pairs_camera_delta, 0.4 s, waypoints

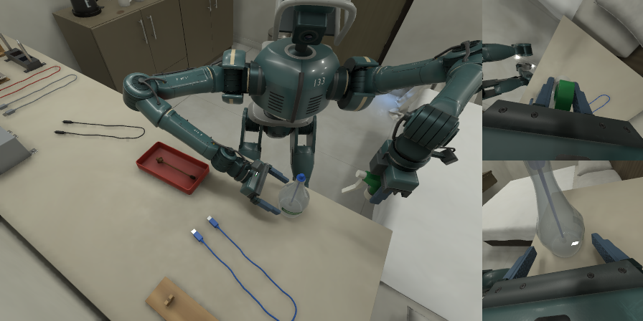R 121 106 760, 82 53 20, -32 73 -60, 108. L 317 74 582, -2 63 78, -23 76 -61, 33. Base. Camera 704, 3 -63 -77

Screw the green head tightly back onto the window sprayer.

R: position x=+40 y=+22 z=+4 rotation rx=+0.0 ry=-0.4 rz=+0.4 grip=+2 | L: position x=-93 y=-25 z=+15 rotation rx=-0.2 ry=-0.3 rz=+0.2 grip=-33 | base forward=+0 left=+0 turn_left=+0.0
